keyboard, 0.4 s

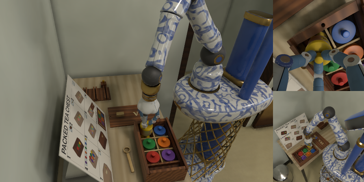R 77 646 621, 1 100 3, 65 2 -76, 10, tips 0 -13 146, 12 7 146, -10 6 145. Base. Camera 759, 3 60 80, 100 -5 0

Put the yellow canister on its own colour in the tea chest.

> f34 w1 x10
